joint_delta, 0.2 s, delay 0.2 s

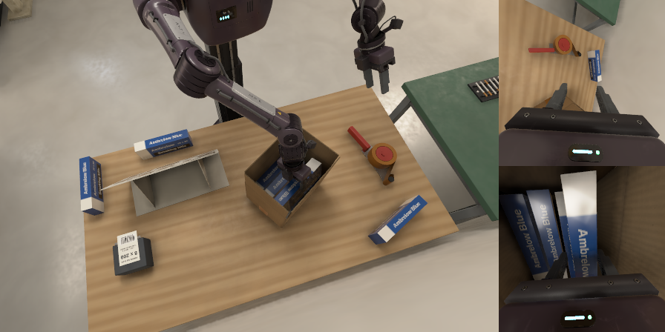R joints 89 -2 -128 57 -45 8 -135, 618 7 186, 24 9 -97, 89 37 26, 56. L joints 134 62 -126 125 -74 -17 -122, 510 307 442, 54 19 -82, 84 -5 54, 56. Torso joints 919. Base. Camera 830 -253 1069, -36 14 -92, 41 91 -3

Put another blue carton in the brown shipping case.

R567493518510409593496499 L500502500500500500499500 B500500500
